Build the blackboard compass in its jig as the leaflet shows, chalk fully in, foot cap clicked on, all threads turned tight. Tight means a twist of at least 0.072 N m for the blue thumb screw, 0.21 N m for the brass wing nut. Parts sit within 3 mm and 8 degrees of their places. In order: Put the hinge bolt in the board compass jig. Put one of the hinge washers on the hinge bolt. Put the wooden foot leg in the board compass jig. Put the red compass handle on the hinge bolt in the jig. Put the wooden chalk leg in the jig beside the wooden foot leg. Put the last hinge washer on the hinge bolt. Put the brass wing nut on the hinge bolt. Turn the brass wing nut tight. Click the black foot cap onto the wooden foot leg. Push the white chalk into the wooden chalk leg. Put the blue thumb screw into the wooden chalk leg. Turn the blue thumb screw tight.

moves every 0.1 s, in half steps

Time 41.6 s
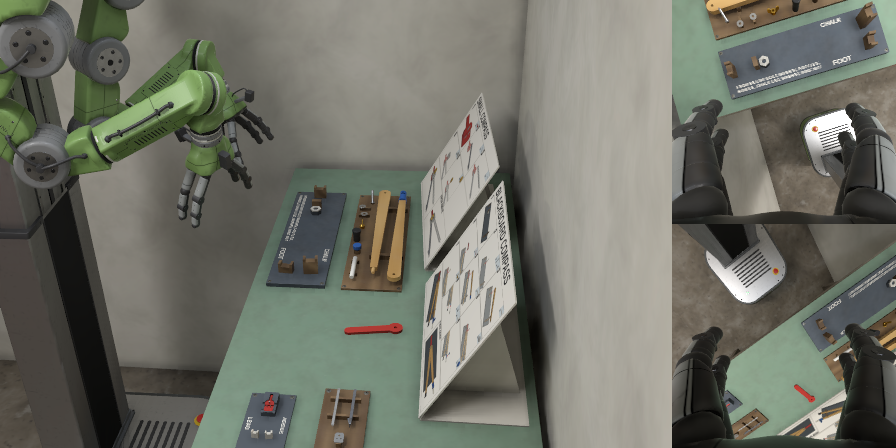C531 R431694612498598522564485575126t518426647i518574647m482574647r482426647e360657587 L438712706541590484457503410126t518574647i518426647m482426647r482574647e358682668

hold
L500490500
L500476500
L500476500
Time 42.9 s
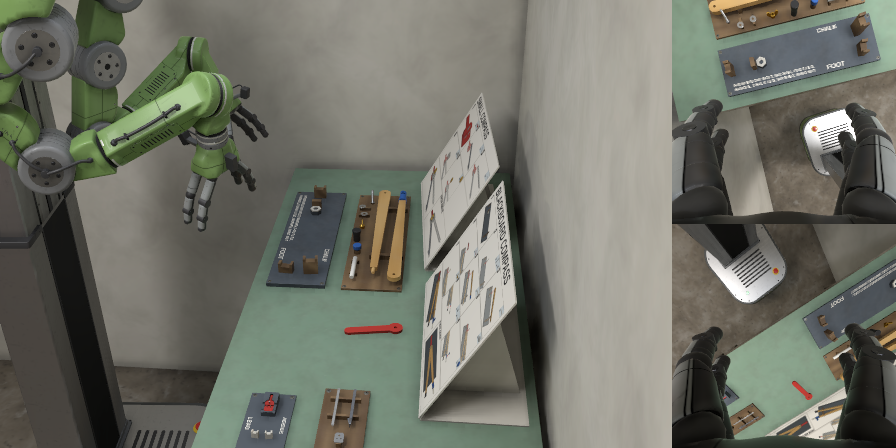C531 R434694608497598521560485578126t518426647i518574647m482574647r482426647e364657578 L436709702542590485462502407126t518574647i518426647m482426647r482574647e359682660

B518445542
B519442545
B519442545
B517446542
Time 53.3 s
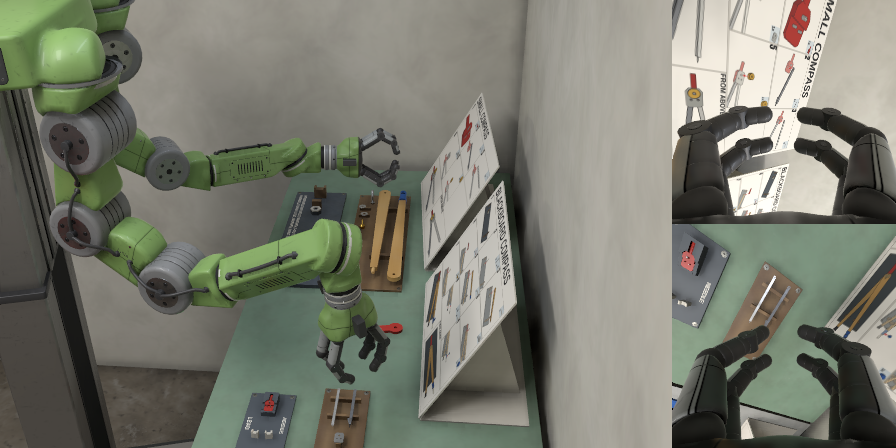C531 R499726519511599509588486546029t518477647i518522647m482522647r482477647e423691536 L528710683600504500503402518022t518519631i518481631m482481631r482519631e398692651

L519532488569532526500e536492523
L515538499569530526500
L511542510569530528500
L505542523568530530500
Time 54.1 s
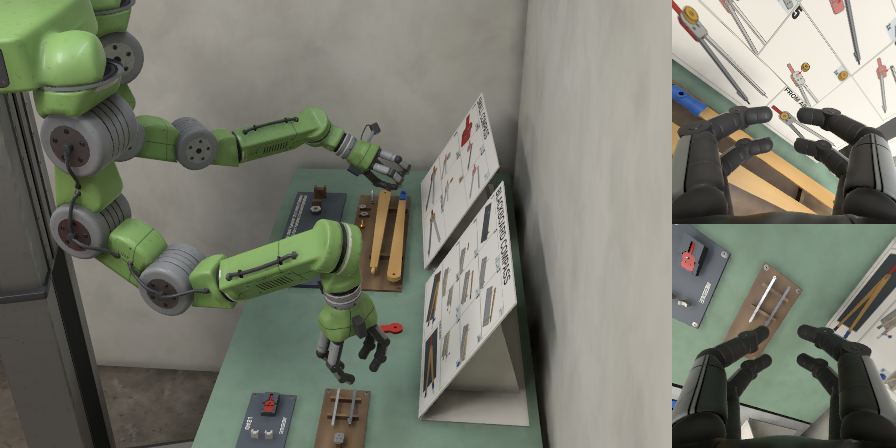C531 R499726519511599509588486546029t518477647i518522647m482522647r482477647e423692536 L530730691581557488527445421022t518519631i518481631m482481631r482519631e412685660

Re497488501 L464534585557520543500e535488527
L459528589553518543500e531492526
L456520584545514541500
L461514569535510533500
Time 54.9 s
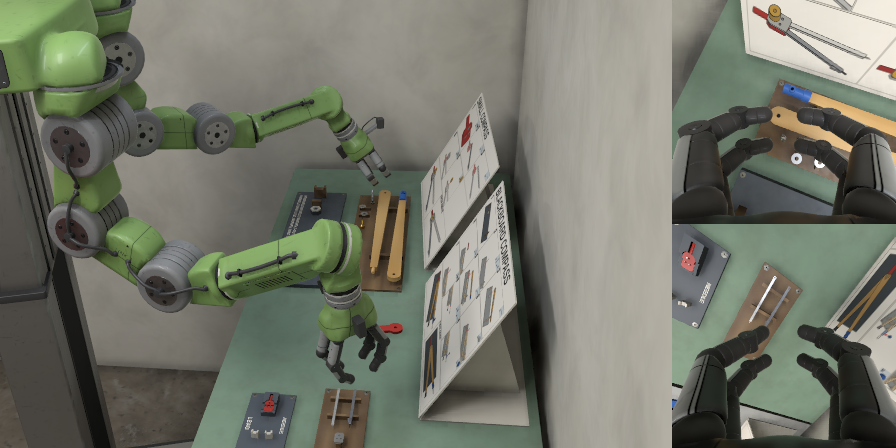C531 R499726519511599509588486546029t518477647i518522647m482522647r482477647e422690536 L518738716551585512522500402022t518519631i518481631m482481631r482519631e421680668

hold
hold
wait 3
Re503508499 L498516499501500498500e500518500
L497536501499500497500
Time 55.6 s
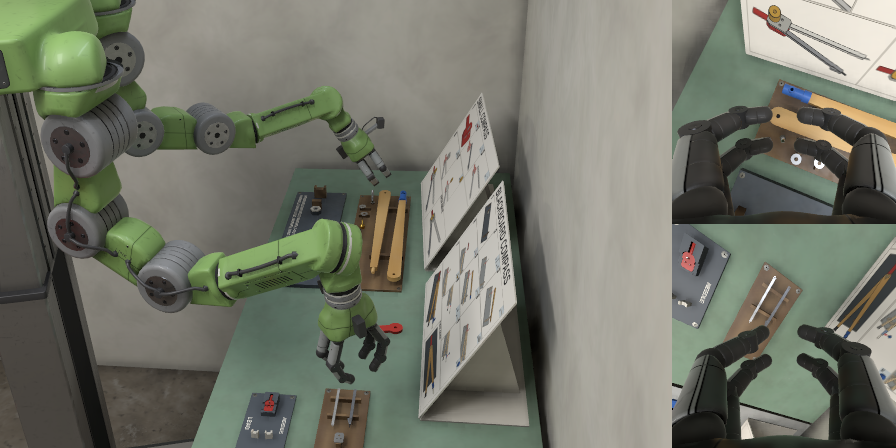C531 R499726519511599509588486546029t518477647i518522647m482522647r482477647e423691536 L518739716552585512522500402022t518519631i518481631m482481631r482519631e421681668

R497498501 L496548501499500497500
R497496501 L499540502
L496538499
L498526499
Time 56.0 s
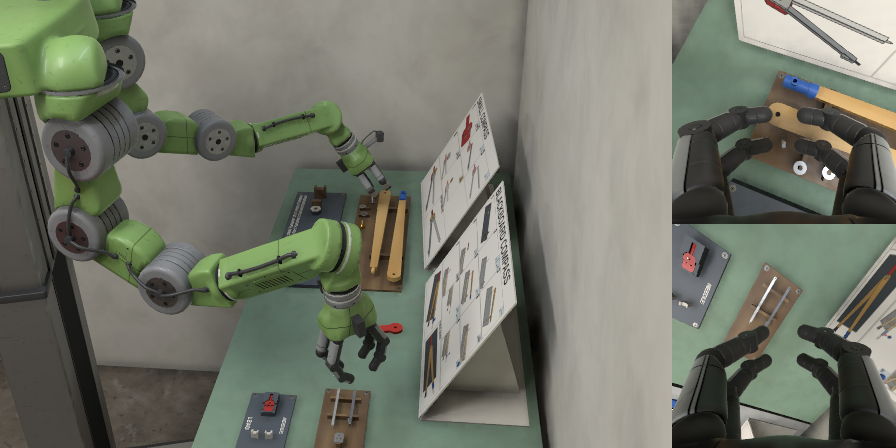C531 R498726519511599509588486546029t518477647i518522647m482522647r482477647e423691536 L518748717552584511522499402022t518519631i518481631m482481631r482519631e421685668

hold
L499502497
hold
hold
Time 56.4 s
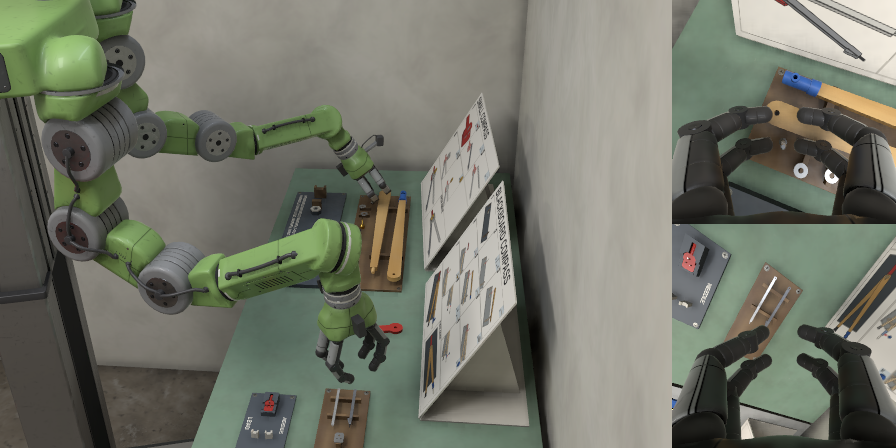C531 R498726519511599509588486546029t518477647i518522647m482522647r482477647e423691536 L518750716553584511522499403022t518519631i518481631m482481631r482519631e421685668

Lt500497500i500503500m500503500r500497500
Lt500495500i500505500m500505500r500495500
Lt500495500i500505500m500505500r500495500
Lt500496500i500505500m500505500r500495500
Lt500497500i500505500m500505500r500495500
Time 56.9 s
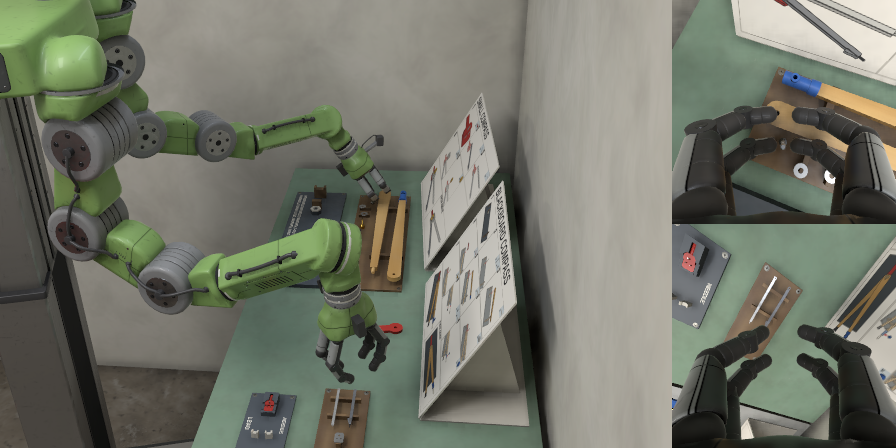C531 R498726519511599509588486546029t518477647i518522647m482522647r482477647e423691536 L518750716553584511522499403013t518515631i518485631m482485631r482515631e421685668

Lt500497500i500505500m500505500r500495500
Lt500497500i500505500m500505500r500495500
Lt500496500i500506500m500506500r500495500
Lt500496500i500506500m500501500r500499500
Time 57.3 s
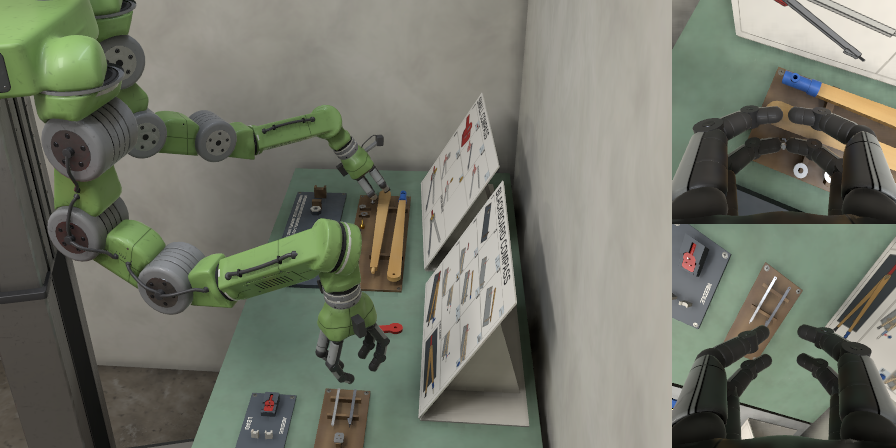C531 R498726519511599509588486546029t518477647i518522647m482522647r482477647e423691536 L518750716553584511522499403004t518511631i518491631m482490631r482510631e421685668

Lt500496500m500500499r500500499
Lt500495500
Lt500500499i500502498m500504498r500496498
Lt500499498i500504497m500506498r500495498
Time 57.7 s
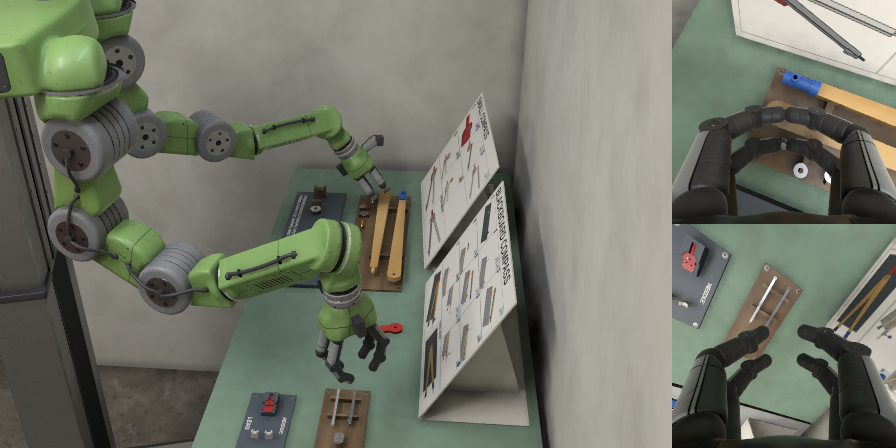C531 R498726519511599509588486546029t518477647i518522647m482522647r482477647e423691536 L518750716553584511522499403000t518507632i518494632m482490631r482510631e421685668

Lr500495498
Li500504498r500495498
Lt500498499i500504498
L497490501
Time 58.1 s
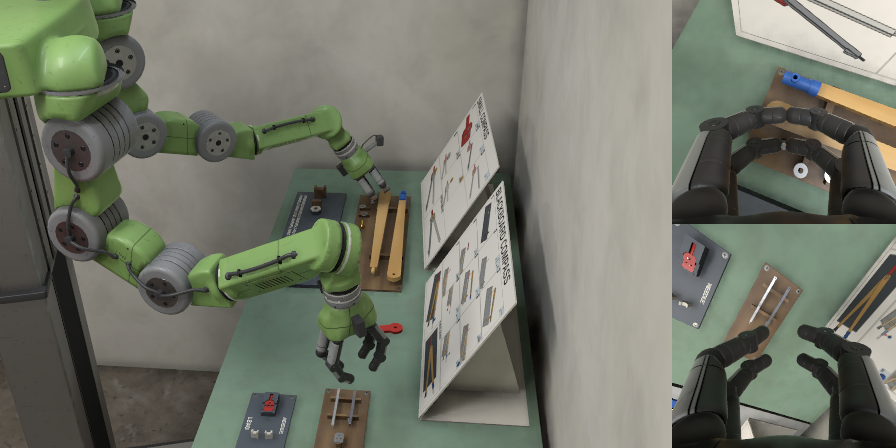C531 R498726519511599509588486546029t518477647i518522647m482522647r482477647e423691536 L518750716553584511522499403000t518508630i518495630m482491631r482509631e421685668

L497482501
L498470499
L494462498500502500500
L482450492500510500500
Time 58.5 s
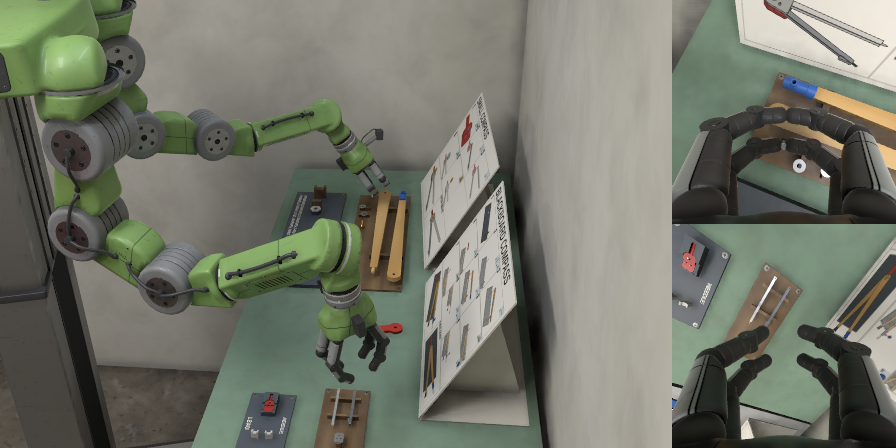C531 R498726519511599509588486546029t518477647i518522647m482522647r482477647e423691536 L518745716553584511522500402000t518508630i518496630m482491631r482509631e420684668

L461448484499522502500
L429466472501538504500t500499499i500503498
L405488463501554504500
L392502459499562504500
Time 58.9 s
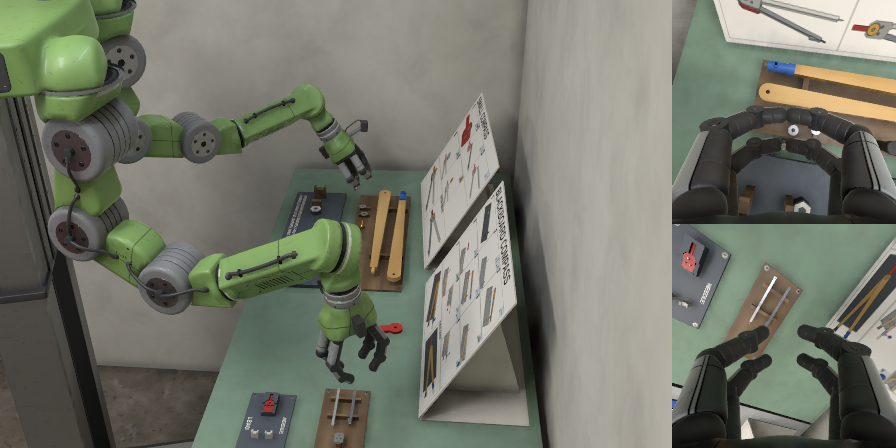C531 R499726519511599509588486546029t518477647i518522647m482522647r482477647e423691536 L508738712553585502503501400000t518508630i518496630m482491631r482509631e411685665

L393502459497562501500
L399504461498558499500
L410506465497550497500
L438518477497536497500
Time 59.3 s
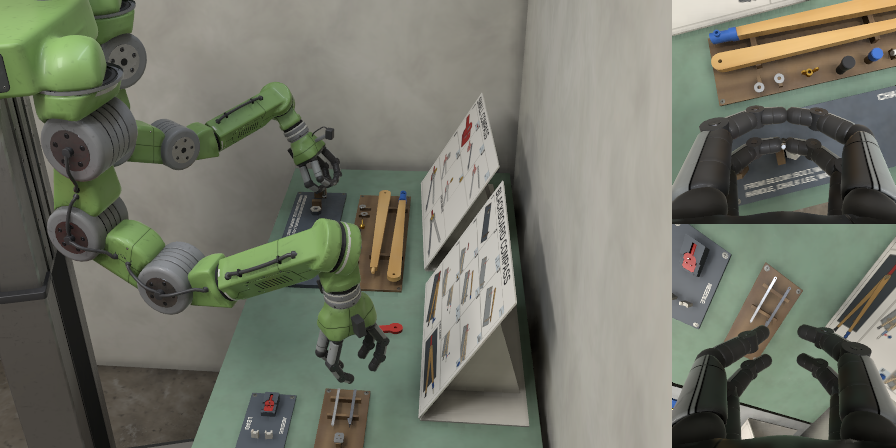C531 R498726519511599509588486546029t518477647i518522647m482522647r482477647e423691536 L485739703549585479459501409000t518508630i518496630m482491631r482509631e400687661

L467526486498520499500
L487522494
hold
L496500501500502500500
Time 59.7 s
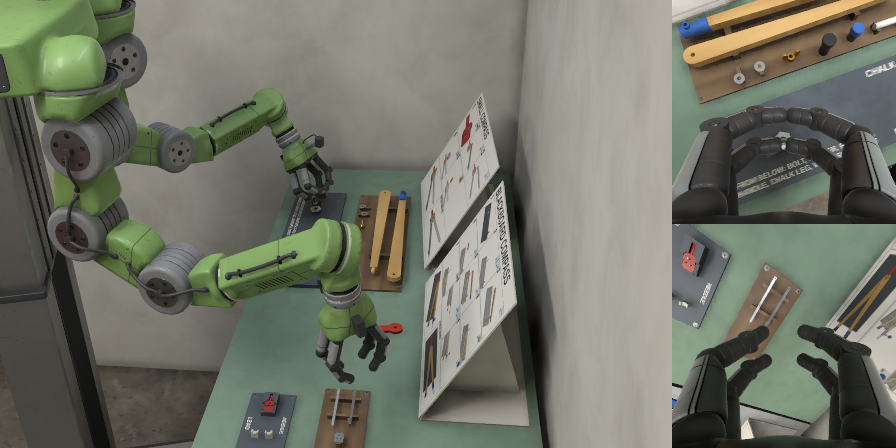C531 R498726519511599509588486546029t518477647i518522647m482522647r482477647e423691536 L481742701547584475452501412000t518508630i518496630m482491631r482509631e398688661

hold
Li500502499
hold
hold
L501508498501500498500e501514498
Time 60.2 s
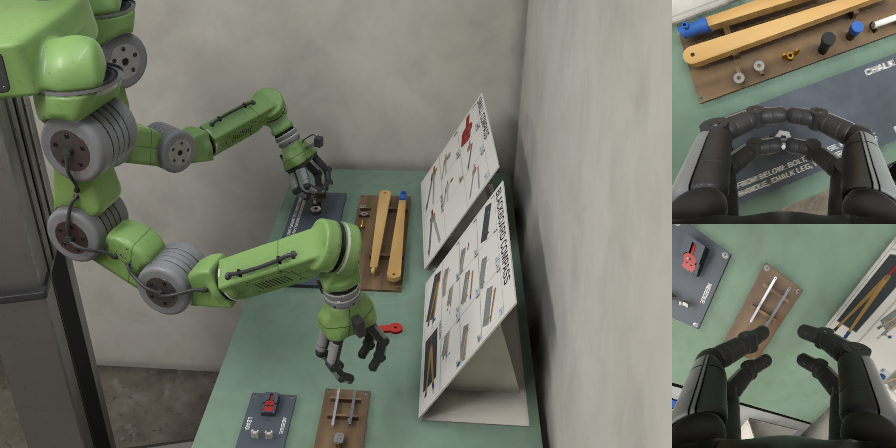C531 R498726519511599509588486546029t518477647i518522647m482522647r482477647e423691536 L481742701547584474451501413000t518508630i518496630m482491631r482509631e398688661

L501516498503500499500e499518497
L501516498503500499500t500499499
L500510500
L498510499
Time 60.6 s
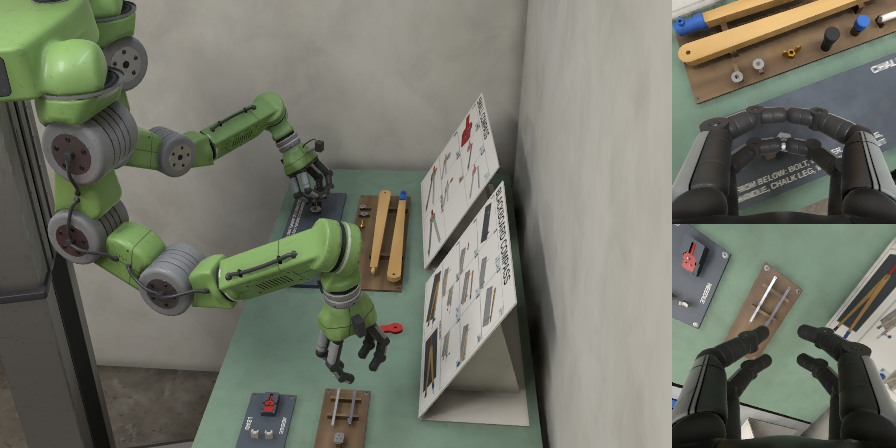C531 R498726519511599509588486546029t518477647i518522647m482522647r482477647e423692536 L481745701548584475451502413000t518509630i518496630m482491631r482509631e398691661

L498510499
hold
hold
hold
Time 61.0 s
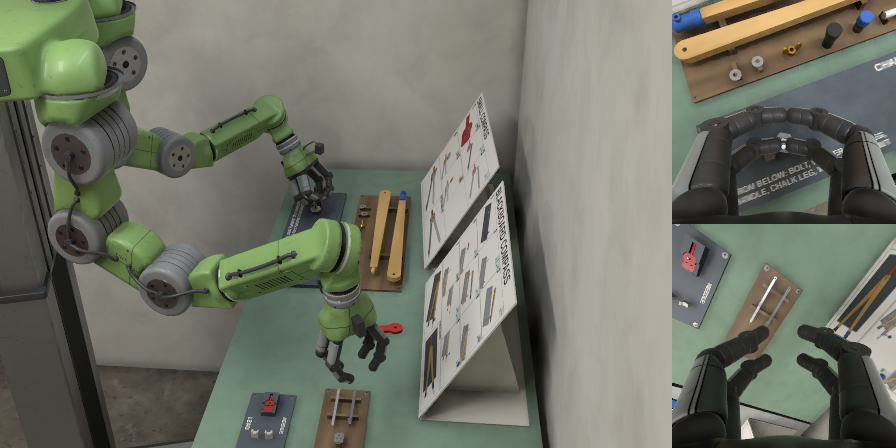C531 R498726519511599509588486546029t518477647i518522647m482522647r482477647e423692536 L481747701548584475451502413000t518509630i518496630m482491631r482509631e398691661

L498500499t500500499i500500499m500503498r500497498
Lt500506500i500493500m500497499r500503499
Lt500512500i500485500m500490499r500510499
Lt500513501i500483501m500488500r500512500
Lm500489500r500511500
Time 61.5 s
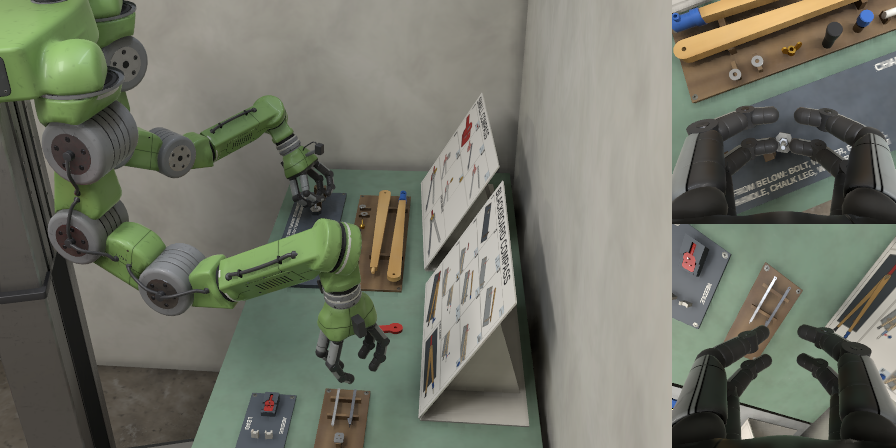C531 R498726519511599509588486546029t518477647i518522647m482522647r482477647e423692536 L481747701548584475451502413019t518519630i518484630m482484630r482516630e398691661

Lt500503500m500494500r500506500
Li500498500r500502500
Lt500499500
hold
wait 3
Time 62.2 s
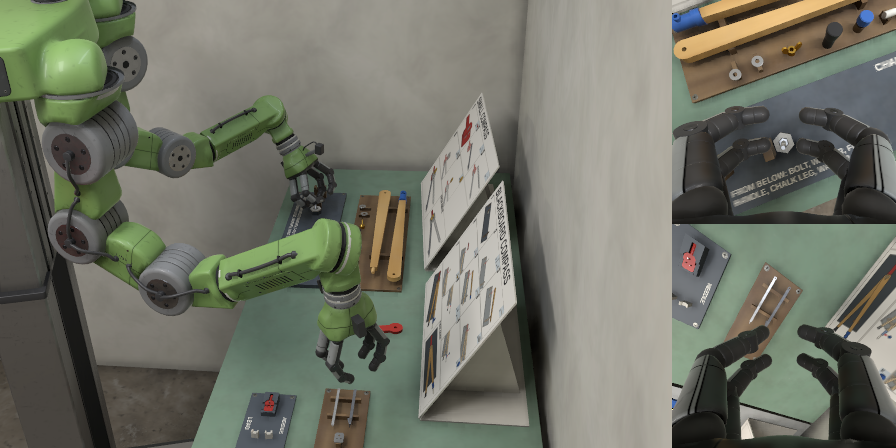C531 R498726519511599509588486546029t518477647i518522647m482522647r482477647e423692536 L481747701548584475451502413028t518521631i518478631m482478631r482521630e398691661

L498488499501500503500
L498468499504500508500
L503454499511506510500
L508452496518520510500
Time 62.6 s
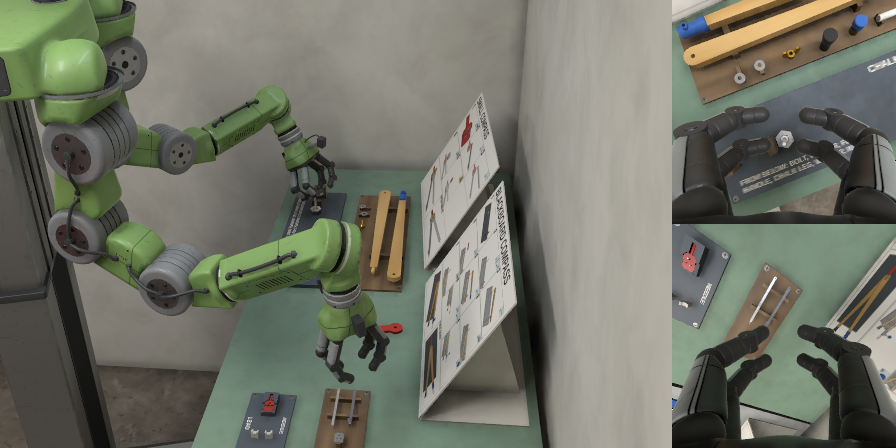C531 R498726519511599509588486546029t518477647i518522647m482522647r482477647e423692536 L481741701543588479448505415028t518521631i518478631m482478631r482521630e399689660

L512462496525538508500
L514476496528554503500
L514490496532564500500
L516498497532570498500
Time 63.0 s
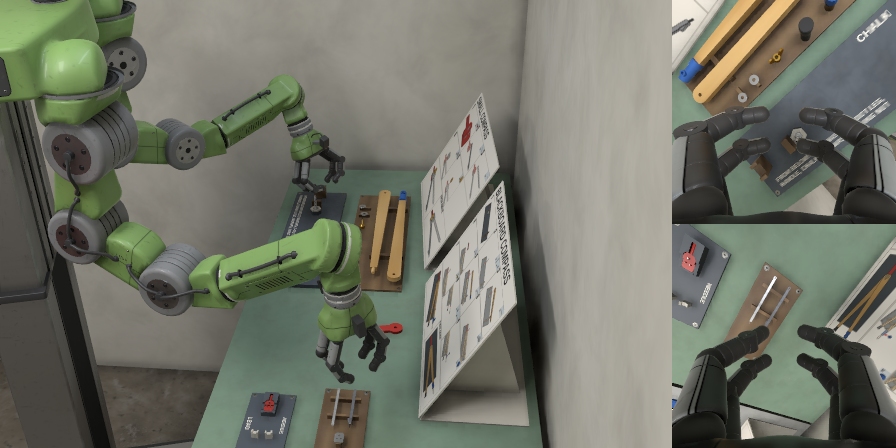C531 R499726519511599509588486546029t518477647i518522647m482522647r482477647e423692536 L484737700534593483420519443028t518521631i518478631m482478631r482521630e404687662

R498498499 L516500497530574498500
L515502499528576497500
L515502501528576499500
L514502503528576499500
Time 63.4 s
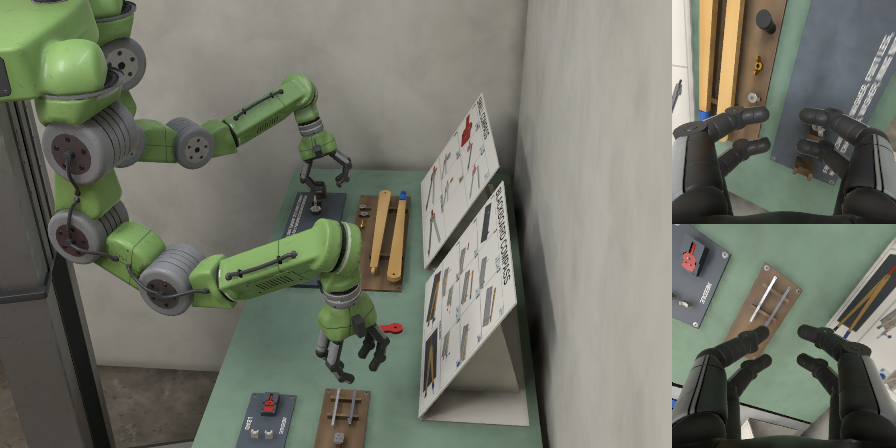C531 R499726519511599509588486546029t518477647i518522647m482522647r482477647e423692536 L488738700526595486403526497028t518521631i518478631m482478631r482521630e409687664

L513502505525576500500
L513502506523576500500
L514502509523578501500
L516500510520578503500
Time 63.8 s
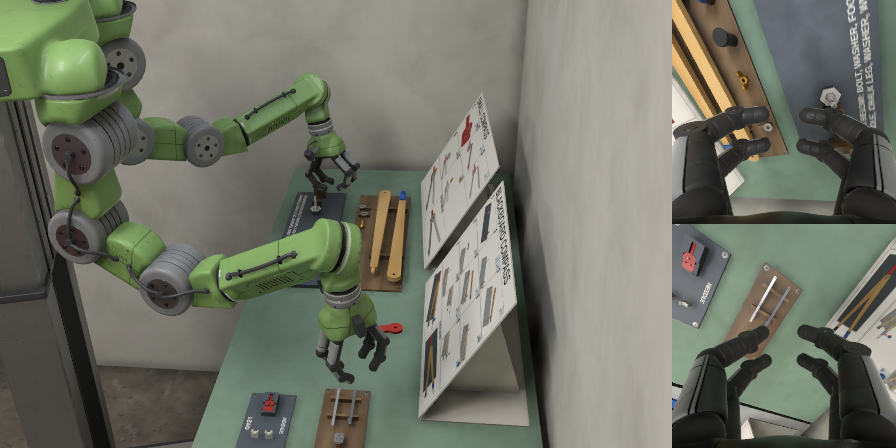C531 R499726519511599509588486546029t518477647i518522647m482522647r482477647e423692536 L491739702519598490418521552028t518521631i518478631m482478631r482521630e414687665

L518500510520578503500
L517500512518578502500
L517498512516578503500e536500512
L518496515515578505500
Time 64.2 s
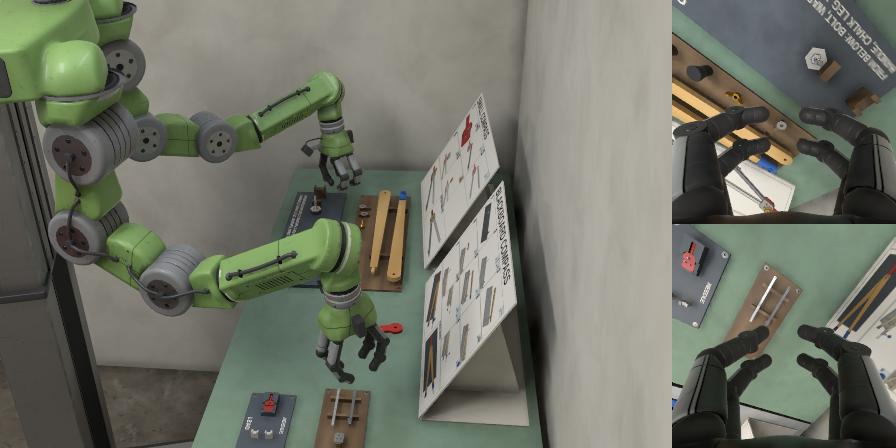C531 R498726519511599509588486546029t518477647i518522647m482522647r482477647e423692536 L494739705511599493458511590028t518521631i518478631m482478631r482521630e421686668

L521500513513578506500
L523498514513576506500
L521502513511570506500
L521506513509566505500
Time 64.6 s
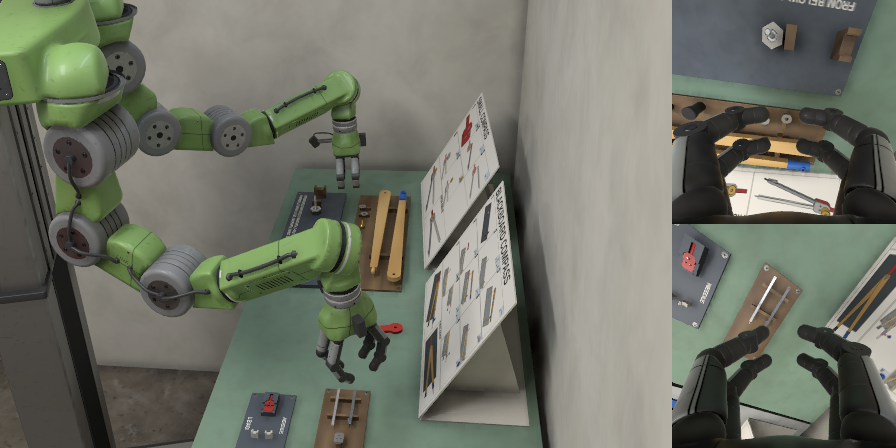C531 R499726519511599509588486546029t518477647i518522647m482522647r482477647e423692536 L499739708504600497509503600028t518521631i518478631m482478631r482521630e429684671

L520514511507558504500
L516528508505548504500
L509540505503532503500
L504546501
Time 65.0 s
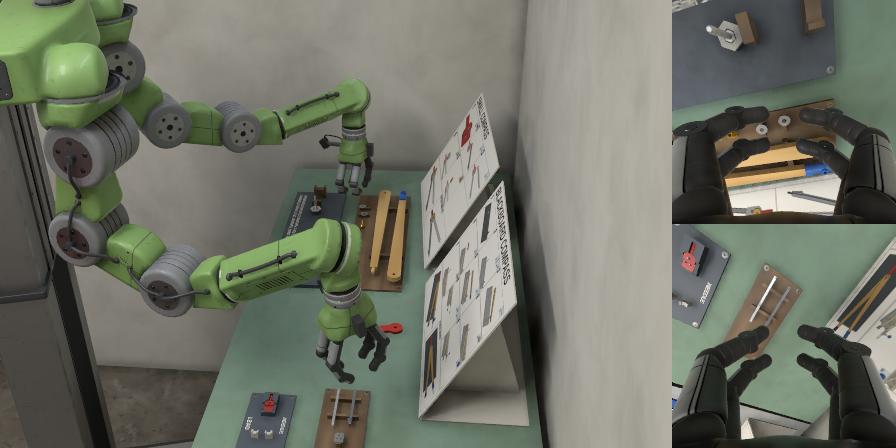C531 R499726519511599509588486546029t518477647i518522647m482522647r482477647e423692536 L502746710499600499538502593028t518521631i518478631m482478631r482521630e435682673

L500538500501504498500
hold
L496502499
hold
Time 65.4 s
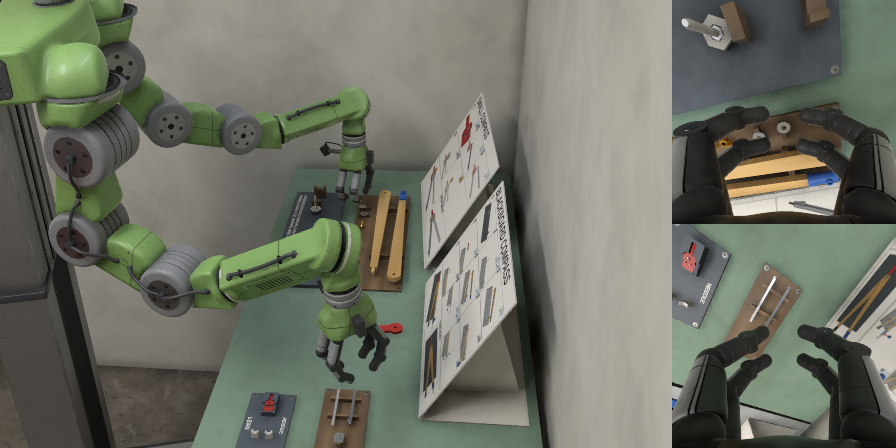C531 R498726519511599509588486546029t518477647i518522647m482522647r482477647e423692536 L502750710500600499538501592028t518521631i518478631m482478631r482521630e435684673

hold
hold
L498510499502498501500e504514499
L498520499
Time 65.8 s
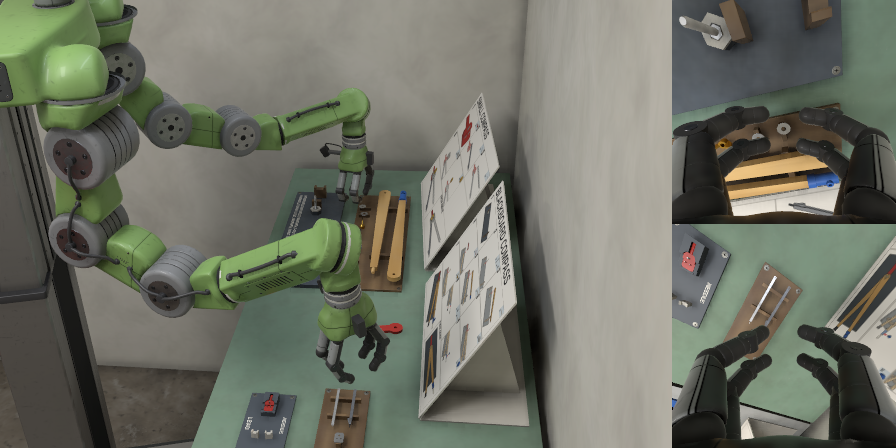C531 R498726519511599509588486546029t518477647i518522647m482522647r482477647e423693536 L502752710500600499538501593028t518521631i518478631m482478631r482521630e434685672

L499526497502500501500
L500518500
L499520497
L498514499
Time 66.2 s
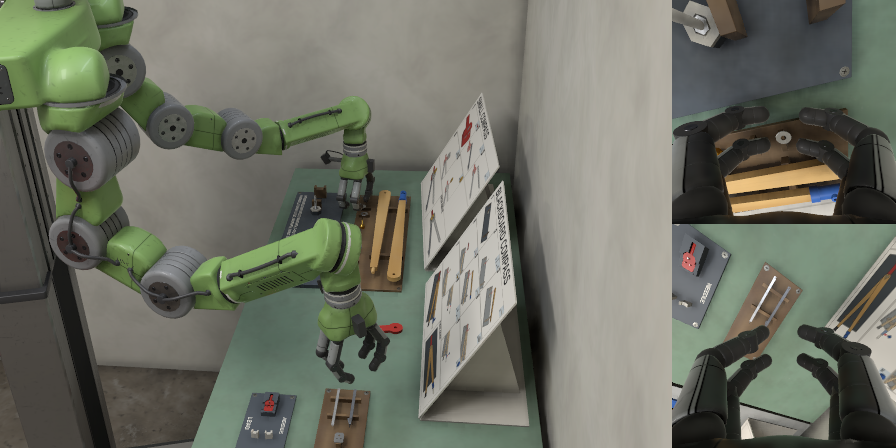C531 R499726519511599509588486546029t518477647i518522647m482522647r482477647e423693536 L502756709500600500538500593028t518521631i518478631m482478631r482521630e435686672

hold
L498502499
hold
L498498499
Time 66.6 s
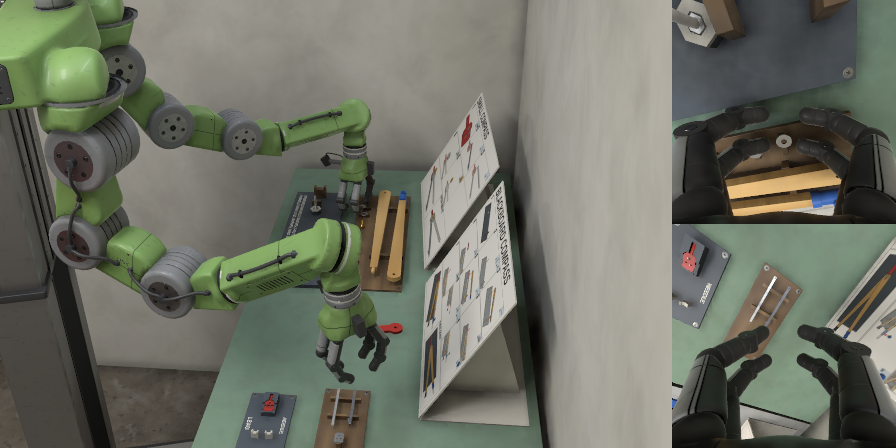C531 R499726519511599509588486546029t518477647i518522647m482522647r482477647e423693536 L502757709500600500538500593028t518521631i518478631m482478631r482521630e435687672

hold
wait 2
L496498499
hold
hold
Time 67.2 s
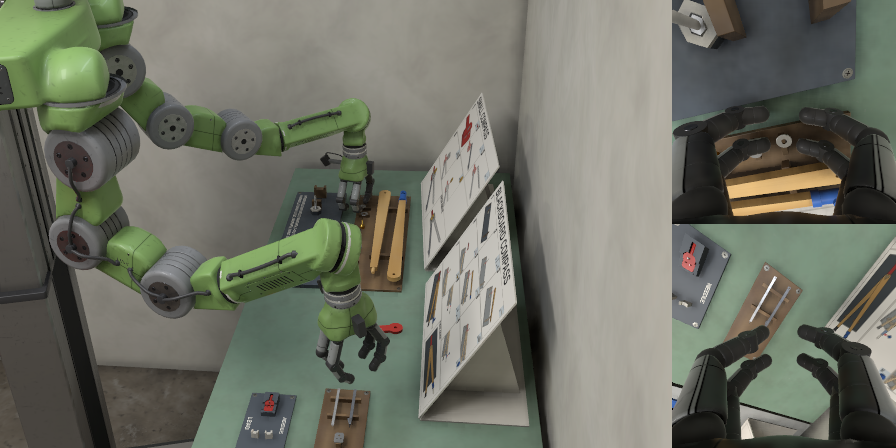C531 R499726519511599509588486546029t518477647i518522647m482522647r482477647e423693536 L502757710500600500538500593028t518521631i518478631m482478631r482521630e435687672

hold
Lt500495500i500505500m500505500r500495500
hold
Li500505500m500505500
Lt500497500i500505500m500505500r500495500
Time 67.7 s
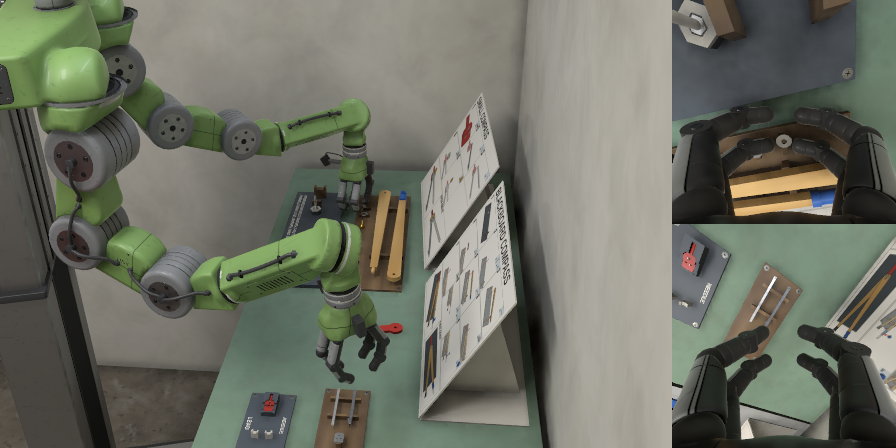C531 R499726519511599509588486546029t518477647i518522647m482522647r482477647e423693536 L502757710500600500538500593018t518517631i518483631m482483631r482517630e435687672

Li500505500m500505500r500495500
Lt500498500i500505500m500505500
Lt500497500i500505500m500505500r500495500
Lt500496500i500505500m500500499r500500499
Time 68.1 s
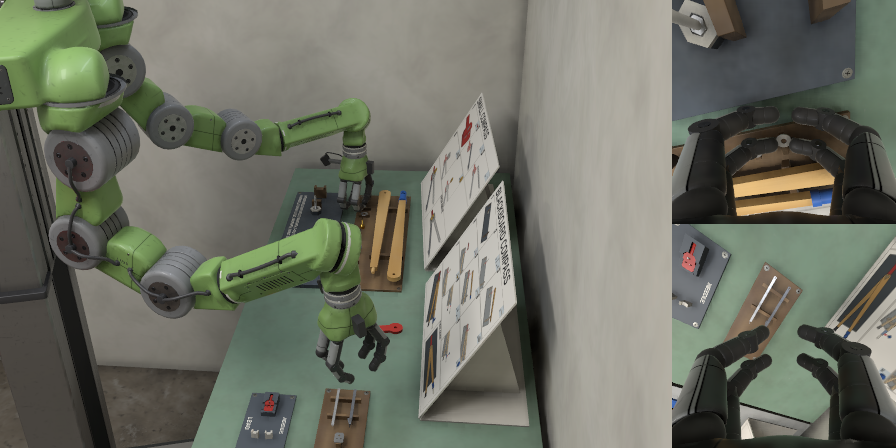C531 R499726519511599509588486546029t518477647i518522647m482522647r482477647e423693536 L502757710500600500538500593011t518514631i518488631m482487631r482514631e435687672

Lt500496500i500505500m500500499r500500499
Lt500496500i500505500m500500499r500500499
Lt500496500i500505500
Lt500496499
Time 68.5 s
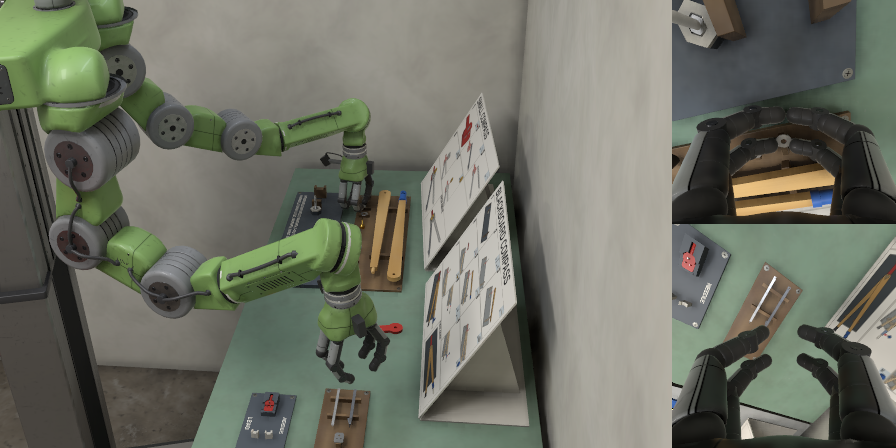C531 R499726519511599509588486546029t518477647i518522647m482522647r482477647e423693536 L502757710500600500538500593000t518509631i518494631m482486630r482514630e435687672

Lt500496500
Lt500496500
Lt500500499i500503499m500501500r500499500
Lt500499498i500505497m500504499r500496499
hold
Li500505497
Lm500504498
Lr500496498
hold
L498494499
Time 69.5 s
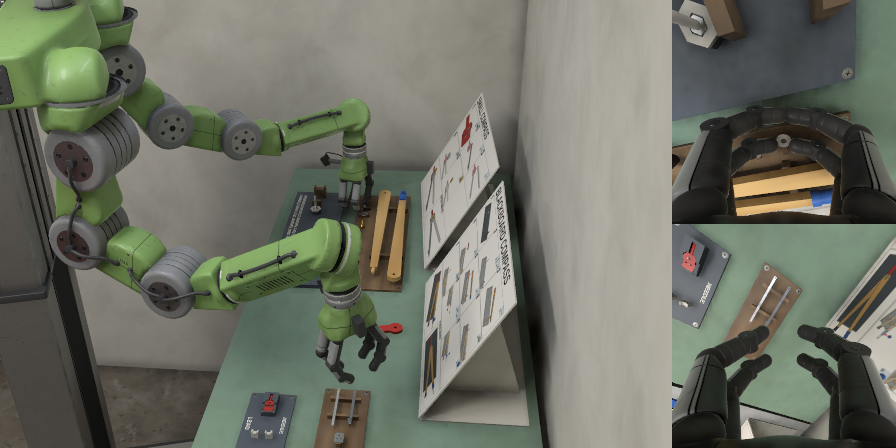C531 R499726519511599509588486546029t518477647i518522647m482522647r482477647e423693536 L502757709500600500538500593000t518508630i518496631m482487631r482514631e435687672

L498488499
L498474499
L498460499
L496444499502496501500i500503498
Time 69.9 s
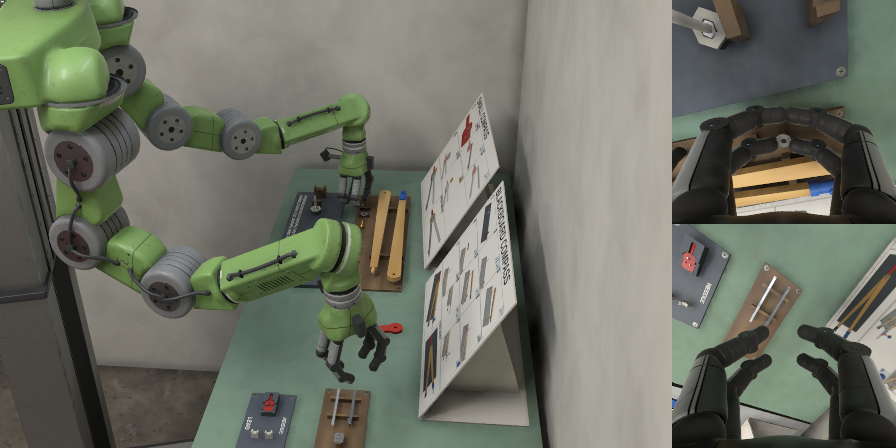C531 R499726519511599509588486546029t518477647i518522647m482522647r482477647e423693536 L502752710500600500538500593000t518508630i518496631m482487631r482514631e434686672

L491434497500490500500t500499499
L475440492500470500500
L455460484500438500500
L438482477499412502500
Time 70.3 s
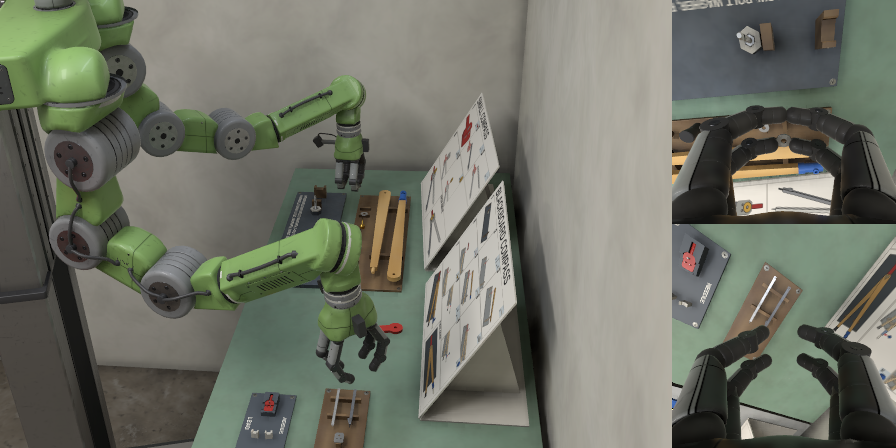C531 R499726519511599509588486546029t518477647i518522647m482522647r482477647e423693536 L498741708501600501516499599000t518508630i518496631m482487631r482514631e430686670

L431494472497398501500
L433500473498394499500
L435502473498394499500
L440502477497398501500
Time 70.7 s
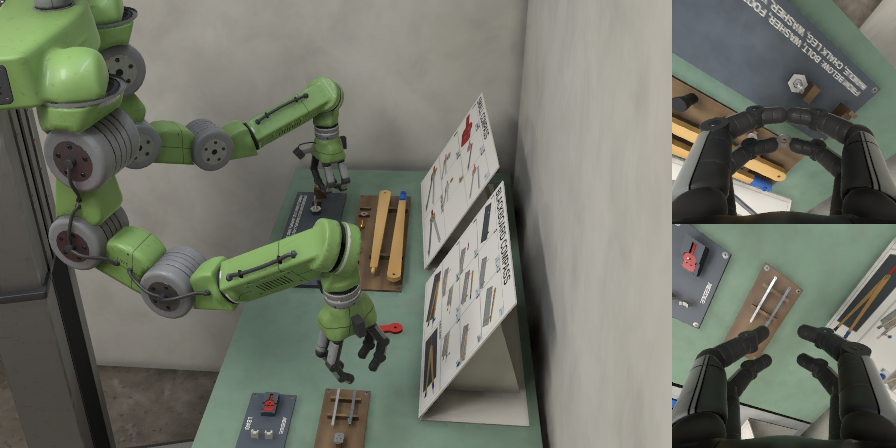C531 R498726519511599509588486546029t518477647i518522647m482522647r482477647e423693536 L485740703501600501447500585000t518508630i518496631m482487631r482514631e418689664

L444502479497402501500
L455508484499418502500
L470518490499444502500t500499499
L483520494499470502500
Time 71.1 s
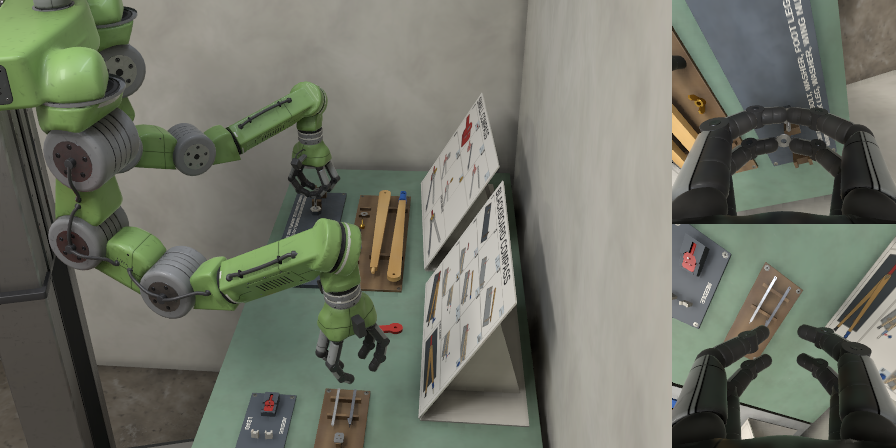C531 R498726519511599509588486546029t518477647i518522647m482522647r482477647e423693536 L476741699500600501411500546000t518508630i518496631m482487631r482514631e410689660

hold
L498502499500496500500
L498498499i500502498
hold
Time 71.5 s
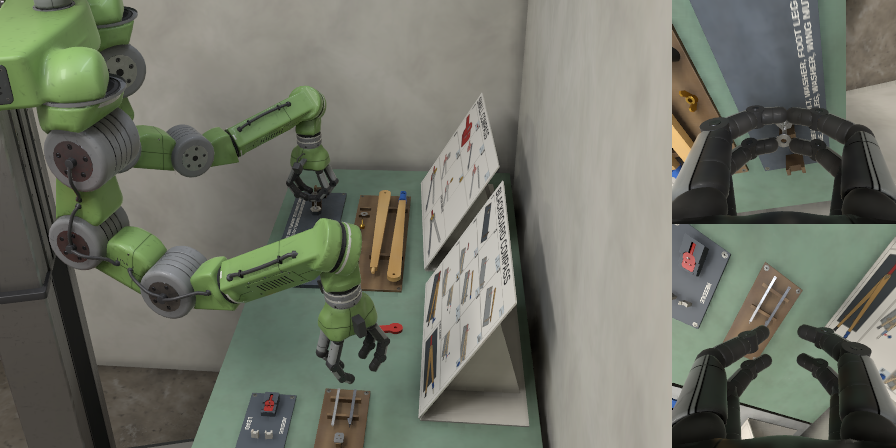C531 R499726519511599509588486546029t518477647i518522647m482522647r482477647e424693536 L475744699500600501407500537000t518509630i518496630m482487631r482514631e409690659

hold
hold
L499504502e503510503
L499508504
L497510503
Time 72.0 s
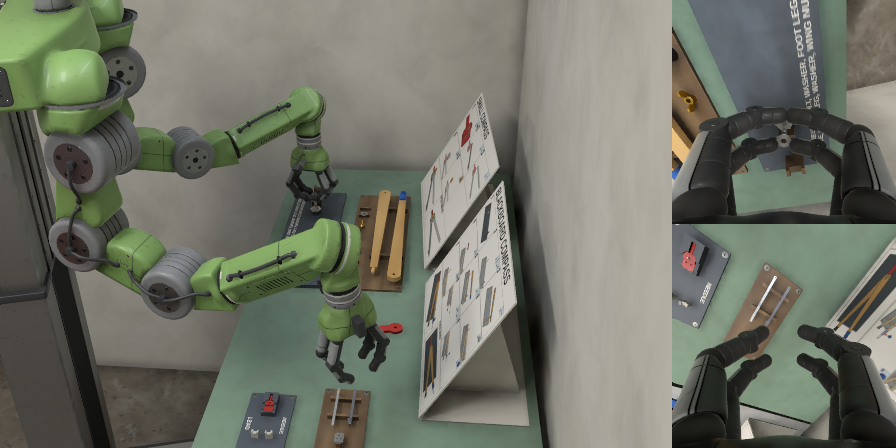C531 R498726519511599509588486546029t518477647i518522647m482522647r482477647e424693536 L475745699500600501407500537000t518509630i518496630m482487631r482514631e409691659

L497508501
L498512499
L498512499
L498516499
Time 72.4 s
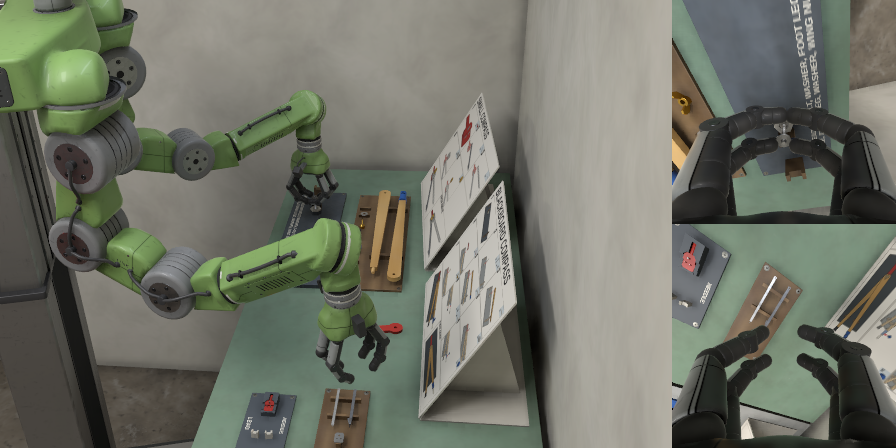C531 R498726519511599509588486546029t518477647i518522647m482522647r482477647e424693536 L475747699500600501407500537000t518509630i518496630m482487631r482514631e409692660

L498520499
L498520499
L498520499
L498520499
